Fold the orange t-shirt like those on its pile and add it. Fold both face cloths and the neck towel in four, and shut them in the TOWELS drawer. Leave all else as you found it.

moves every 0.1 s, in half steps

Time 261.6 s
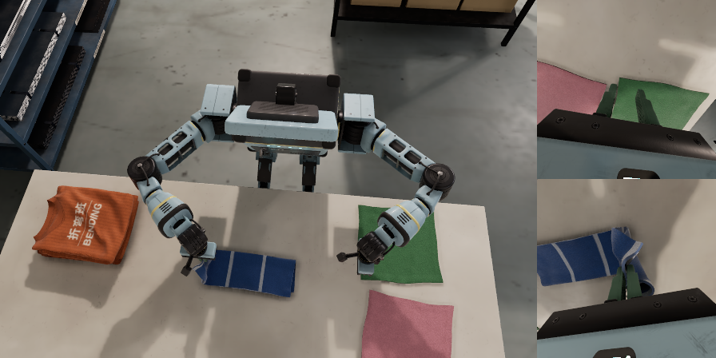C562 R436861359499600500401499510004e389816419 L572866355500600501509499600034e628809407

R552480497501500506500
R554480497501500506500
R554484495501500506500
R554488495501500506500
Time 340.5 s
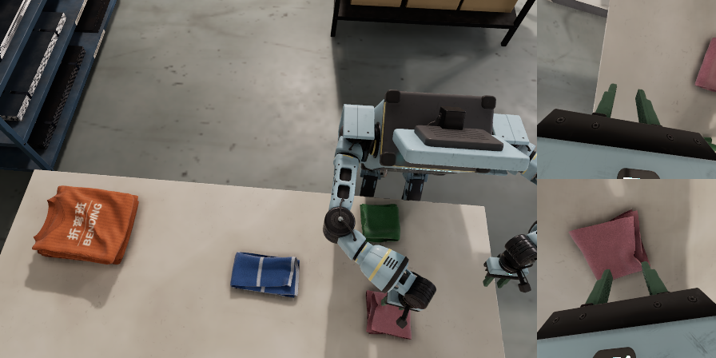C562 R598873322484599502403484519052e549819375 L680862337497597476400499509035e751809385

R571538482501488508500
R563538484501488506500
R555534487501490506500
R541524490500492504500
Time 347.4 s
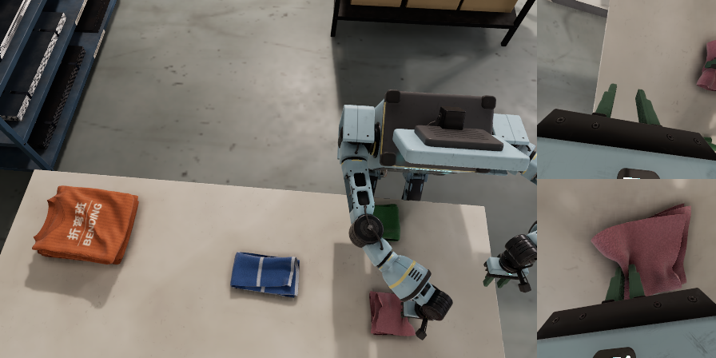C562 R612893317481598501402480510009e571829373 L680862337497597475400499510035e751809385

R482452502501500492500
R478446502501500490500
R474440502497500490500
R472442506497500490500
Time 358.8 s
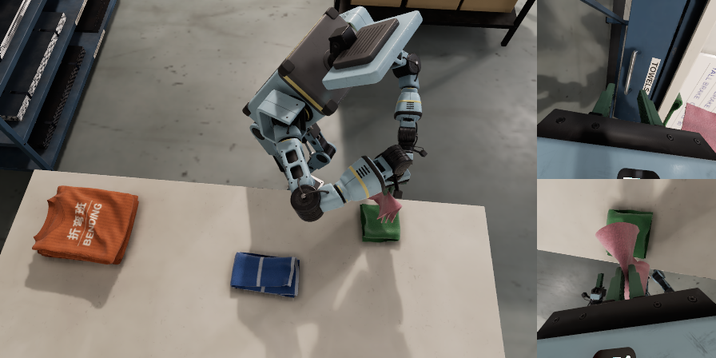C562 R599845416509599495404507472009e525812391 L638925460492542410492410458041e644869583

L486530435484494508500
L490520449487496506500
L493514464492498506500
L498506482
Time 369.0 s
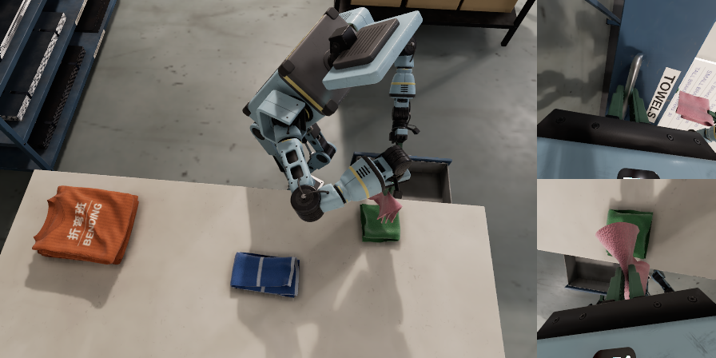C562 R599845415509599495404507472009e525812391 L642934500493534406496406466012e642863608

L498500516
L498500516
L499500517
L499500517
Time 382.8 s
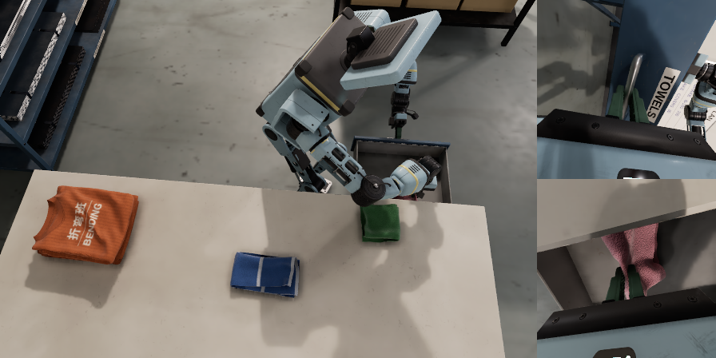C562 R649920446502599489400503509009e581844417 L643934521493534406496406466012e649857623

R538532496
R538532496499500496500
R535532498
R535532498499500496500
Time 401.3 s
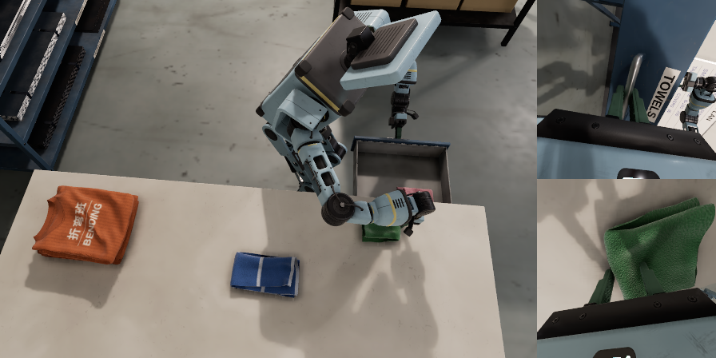C562 R615896404479598501403478508045e551832394 L643934521493534406496406466012e649857623

R500506500502500499492
hold
R500506500500500500497
hold
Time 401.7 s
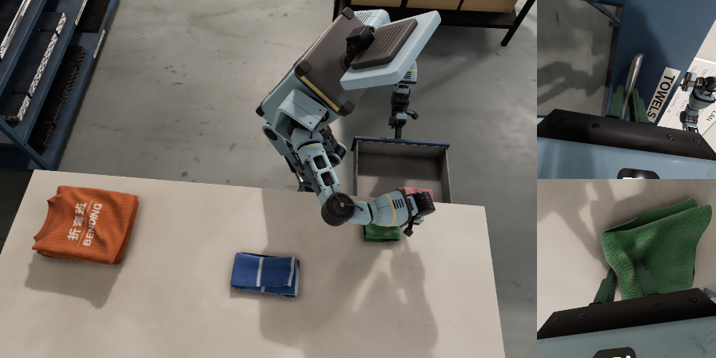C562 R615896404478598502403478508035e551832394 L643934521493534406496406466012e649857623

R502506499500500500490
R502508499500500500490
R500508500499500498503
hold
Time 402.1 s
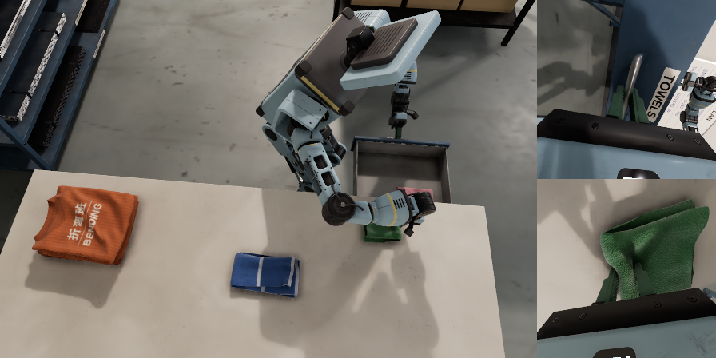C562 R615896404478598502403478508029e551832394 L643934521493534406496406466012e649857623

R497508499502500499490
R499508498502500499490
R500506500
hold
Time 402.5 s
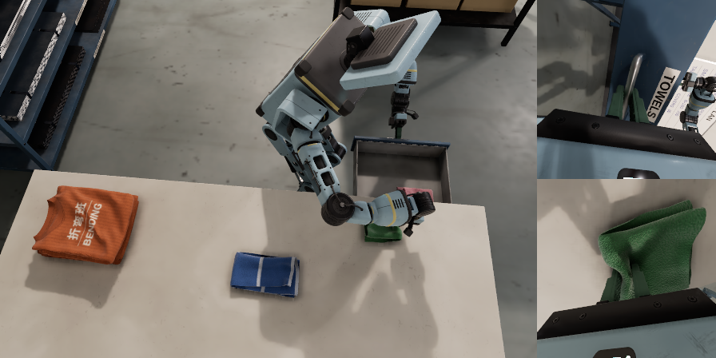C562 R615896404478598502403478508020e551832394 L643934521493534406496406466012e649857623

R502508499500500500490
R502508499500500500490
hold
R500508500
R500508500499500498493
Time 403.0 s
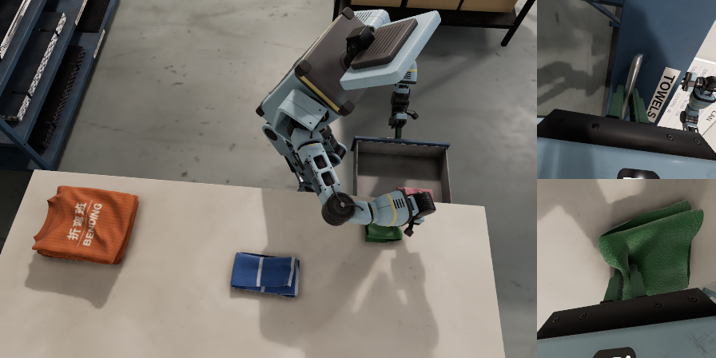C562 R615896404478597502403478508013e551832394 L643934521493534406496406466012e649857623

R500508500499500498493
R500506500501500497493
R500508500502500499495
R500508500500500500495
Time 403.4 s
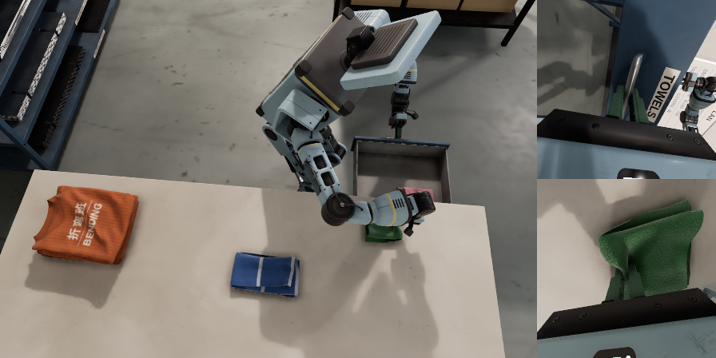C562 R615896404479598502403479508010e551832394 L643934521493534406496406466012e649857623

R500508500500500500495
hold
hold
R496500501
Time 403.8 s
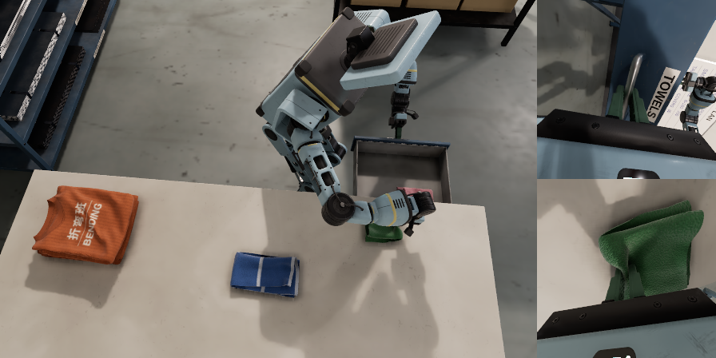C562 R615896404478598502403478508009e551832394 L643934521493534406496406466012e649857623

R491490501
R487476502
R484462501
R481452500
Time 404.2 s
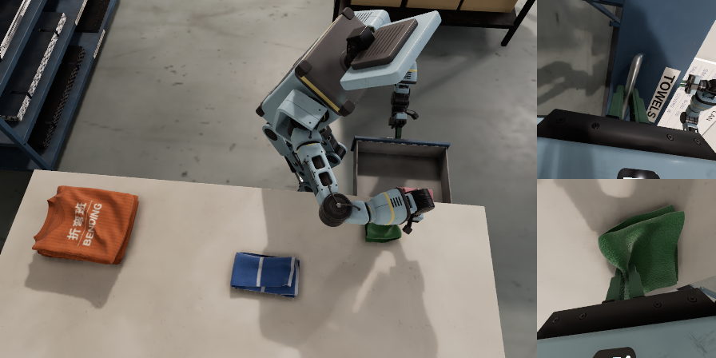C562 R612889404479598502403479508009e548830392 L643934521493534406496406466012e649857624

R477446501
R473442503499500503500
R470440505
R469440508
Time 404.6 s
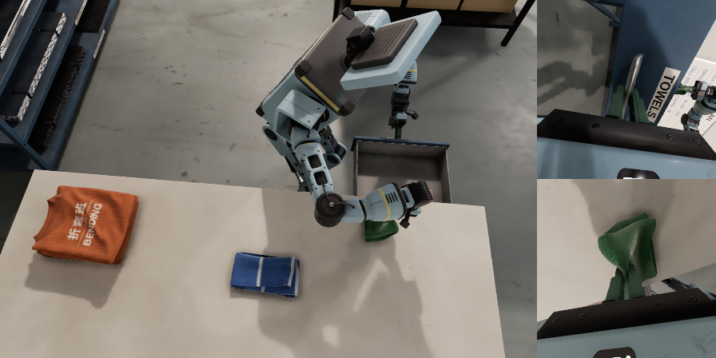C562 R606877405478598502403478508009e543825390 L643934521493534406496406466012e649857624

R469440511502500503500e478462493
R469444511e480454494
R468450514501500504500e481458496
R468458517e479462497
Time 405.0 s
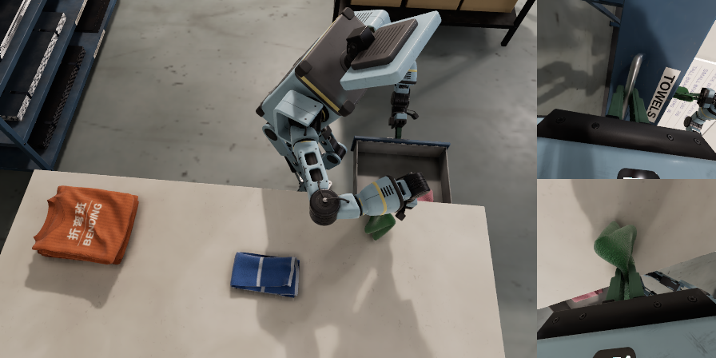C562 R600865408476597502403476508009e538816389 L643934521493534406496406466012e649857624

R468468521501500504500e483468499
R469472530501500504500e486468500
R469476540502500506500e491472501
R468480550500502507500e496482501
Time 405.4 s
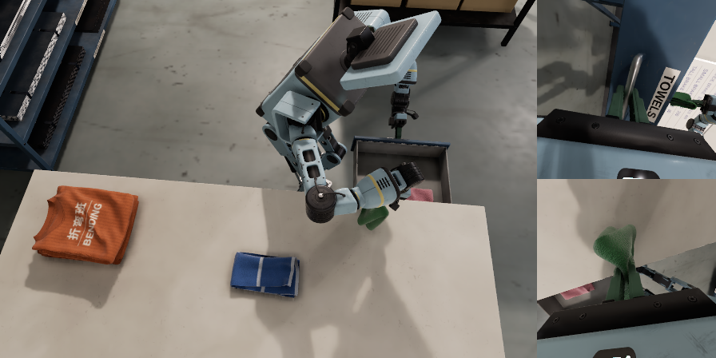C562 R593859415473596502404473508009e534810389 L643934521493534406496406466012e649857623

R468478557500502507500
R469484561500500507500
R473486561502500506500
R476492561502502506500
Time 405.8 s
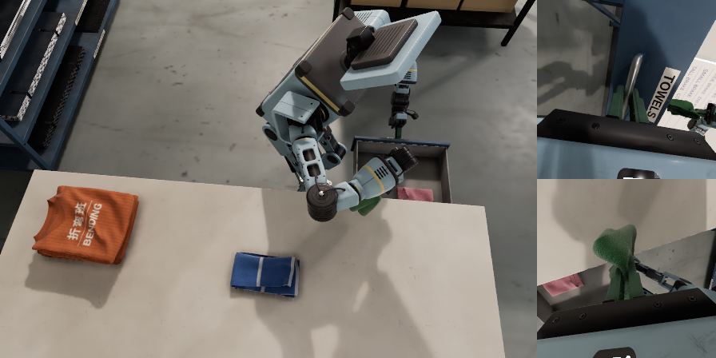C562 R587856429470595502405470508009e535807389 L643934521493534406496406466012e649857624

R478498560502502506500
R480506564502500506500
R480512568e532492508
R481516570501500504500
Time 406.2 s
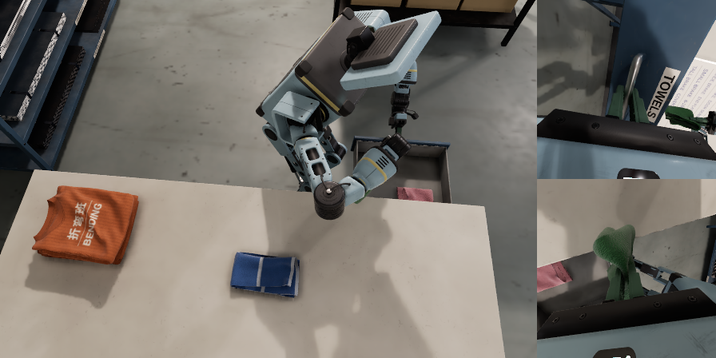C562 R582858443467594502406467508009e541806391 L643934521493534406496406466012e649857624

R483520569501500504500
R485526560501500504500
R486528552501502504500
R490530535
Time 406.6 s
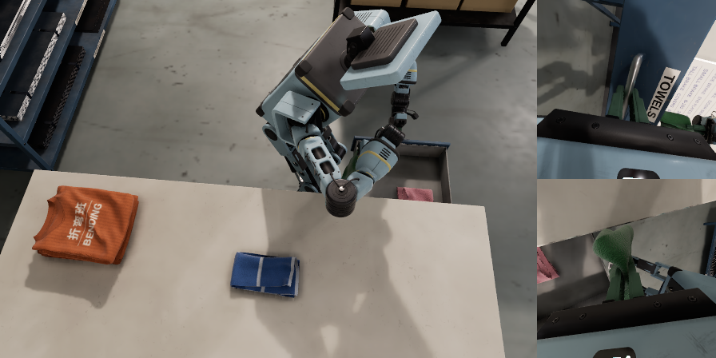C562 R579863456464593502407464509009e550808393 L643934521493534406496406466012e649857624

R492532520502500503500
R492540510
R494548502
R496554501e506524501
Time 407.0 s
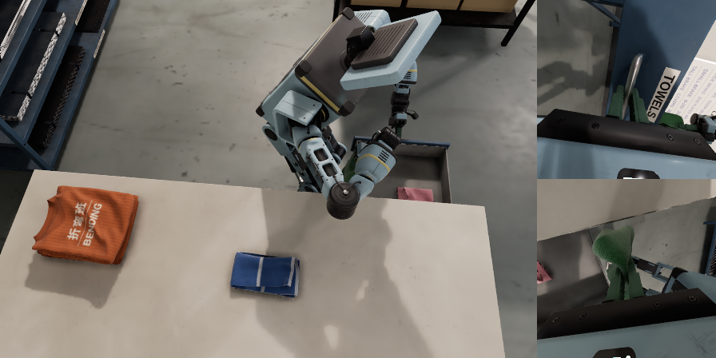C562 R578873457463593503407463508009e553813393 L643934521493534406496406466012e649857624

R496560501
R497560499
R499554498
R500542500
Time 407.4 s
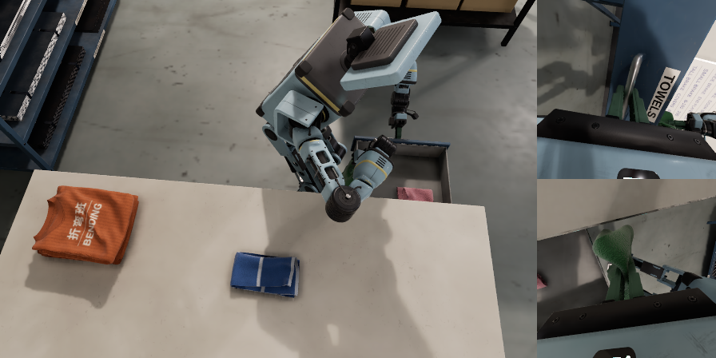C562 R577885457463593503407463508009e553820393 L643934521493534406496406466012e649857624

R498530501
R498516501
hold
hold
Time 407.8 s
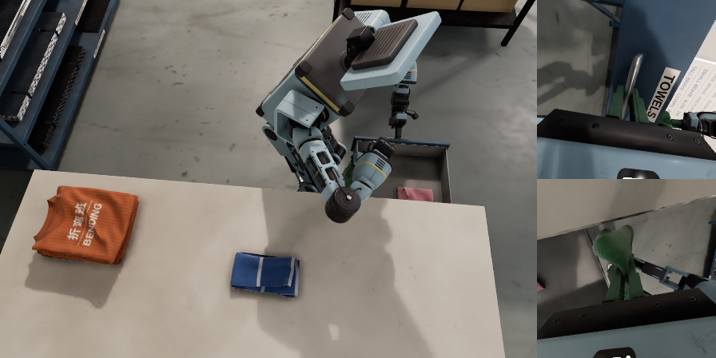C562 R577888457464593503407464508009e554822393 L643934521493534406496406466012e649857624

hold
hold
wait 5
R500500500499500503500
hold
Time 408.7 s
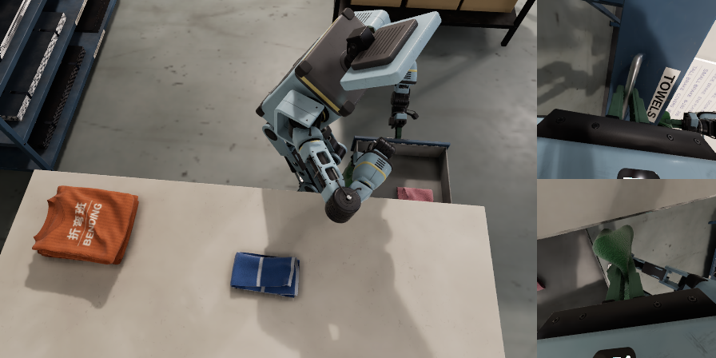C562 R577888457463593503407463508009e554822394 L643934521493534406496406466012e649857624

hold
hold
R502506499
R506512498500500500500
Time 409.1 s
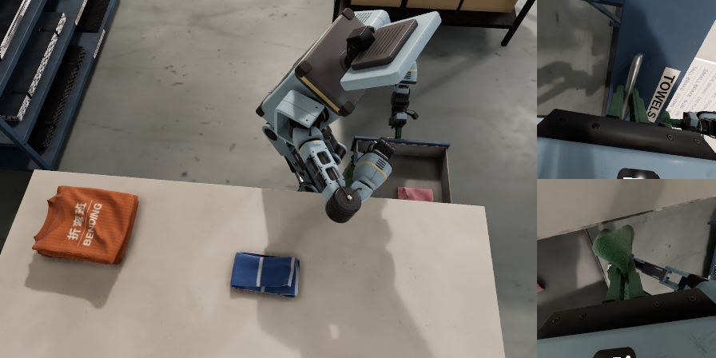C562 R578889457463593503408463508009e554822394 L643934521493534406496406466012e649857624

R508520497497500499500
R511526495
R516528495496500498500
R522530493496500498500e514506507
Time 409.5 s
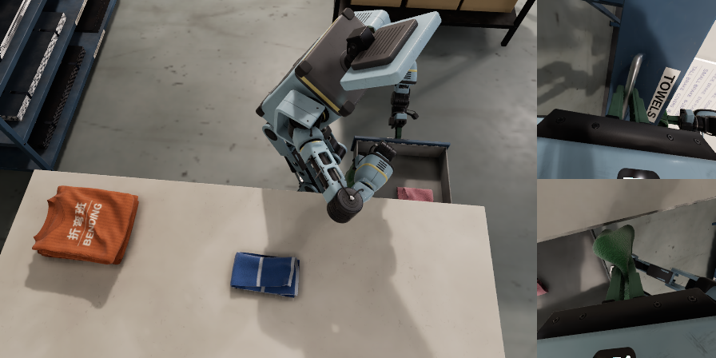C562 R581895456464593501407464509009e556825395 L643934521493534406496406466012e649857624

R524526493496500498500
R528524491496500498500
R529520490498500497500
R532518491498500497500
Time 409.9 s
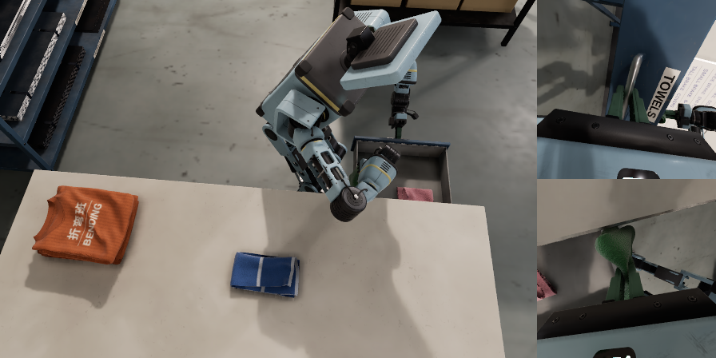C562 R587900454466594499406467510009e559827396 L643934521493534406496406466012e649857624

R535516491498500497500
R537516490497500495500
R538516489497500495500
R537518490497500495500
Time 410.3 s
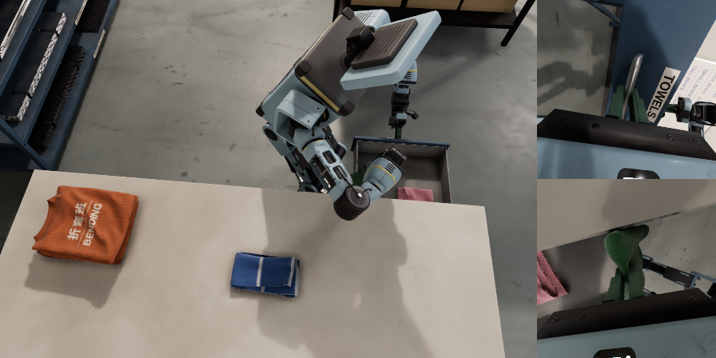C562 R595903452469595497405469510009e562828398 L643934521493534406496406466012e649857624

R535518491
R534520490498500497500
R534520490498500494500
R533520492498498494500
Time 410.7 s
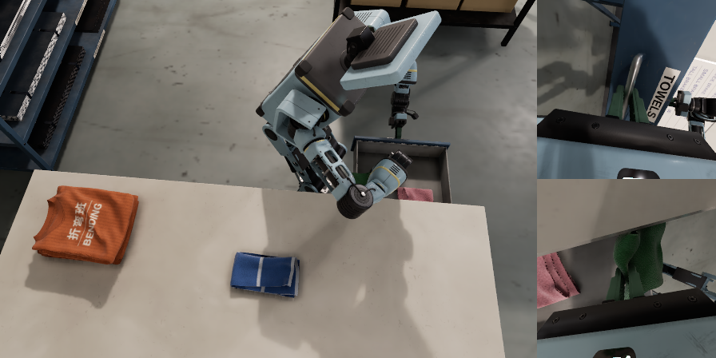C562 R602908450471596495405472510009e565830400 L643934521493534406496406466012e649857624

R533520492497500495500
R533522492497500495500
R531524496498500494500
R531526499499500491500
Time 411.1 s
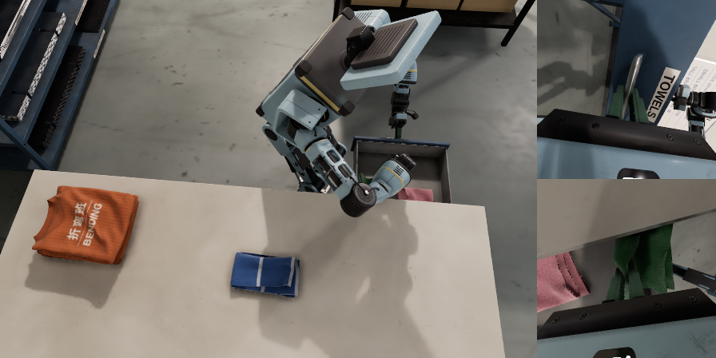C562 R609913449475597494404475510009e569833403 L643934521493534406496406466012e649857624

R531526499499500491500
R531528496499500491500e511506509
R528530496499500491500
R528530498499500491500
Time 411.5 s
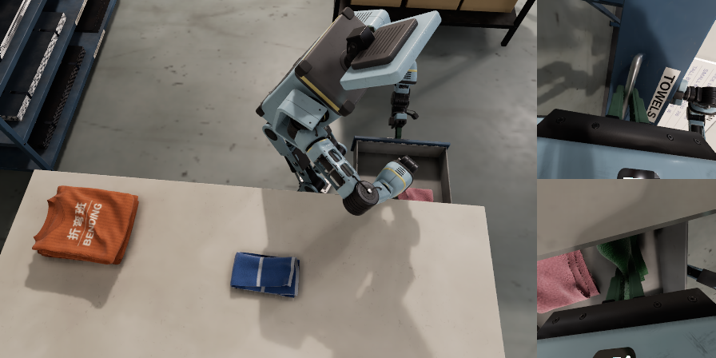C562 R615919448480598493402481510009e571835405 L643934521493534406496406466012e649857623

R526530500500500493500
R525530498499500491500
R522532497501500490500
R521534498501500490500
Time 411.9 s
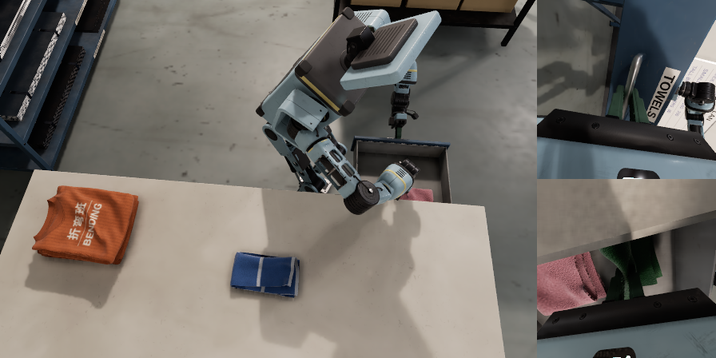C562 R620926448485599493402486510009e573839408 L643934521493534406496406466012e649857623

R521534498499500491500
R519534500498500489500
R516532499499500491500
R513528498499500491500
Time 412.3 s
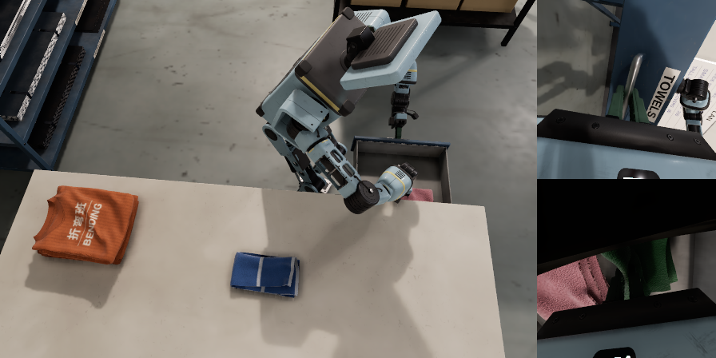C562 R624933448491599492401491510009e574843410 L643934521493534406496406466012e649857623

R511522498500500493500
R507514500
R503508501
R500504500
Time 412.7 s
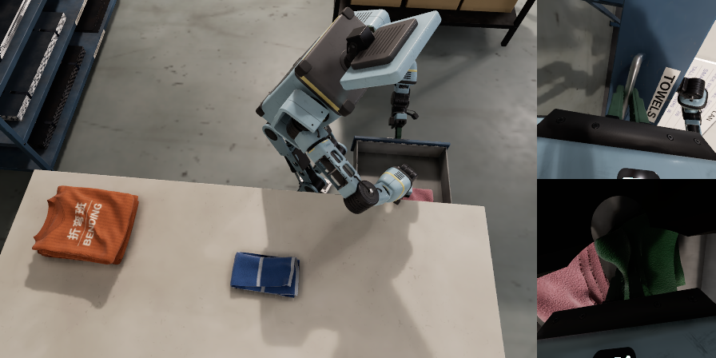C562 R625935448493599492401493510009e574845411 L643934521493534406496406466012e649857623

hold
R500502500501500497500
hold
R500502500499500498500
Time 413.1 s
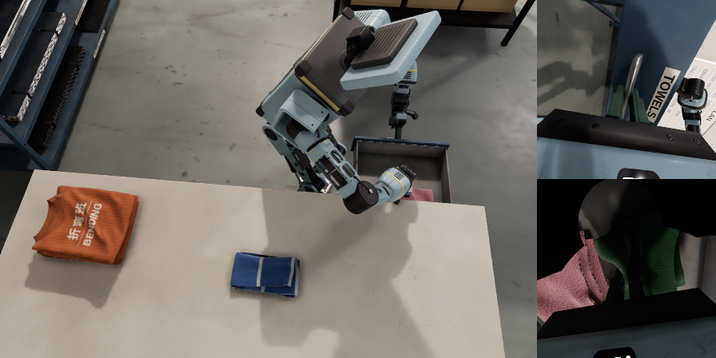C562 R625935447493600493401494510009e574845411 L643934521493534406496406466012e649857623

hold
hold
R504498499500500500500
R506494498501500502500
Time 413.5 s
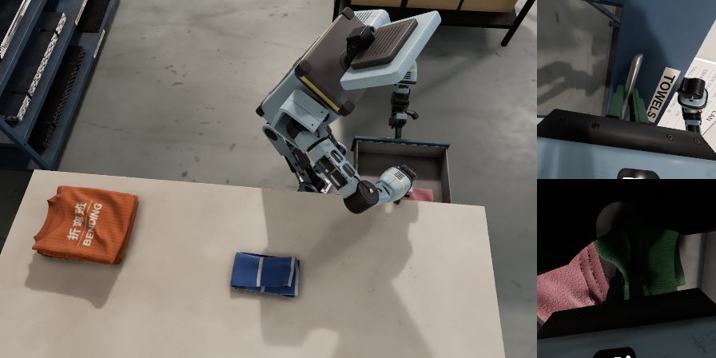C562 R626935447492599492401493510009e574845411 L643934521493534406496406466012e649857623

R511492498501500504500
R516490499499500506500
R521490498500500507500
R521492498499500510500
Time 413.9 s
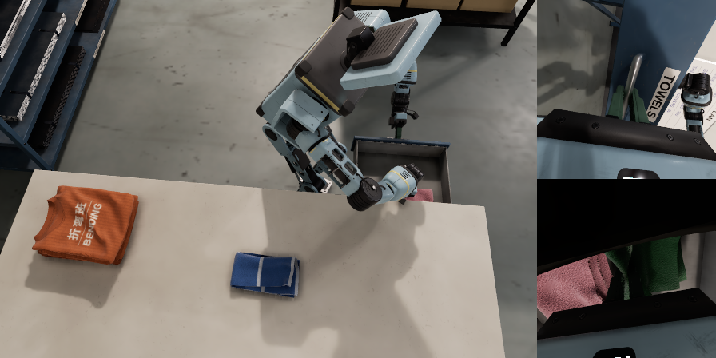C562 R629933447487599493401488510009e577844413 L643934521493534406496406466012e649857623

R521496498502500513500
R521500498501500516500
R518502498501500516500
R516502499501500516500
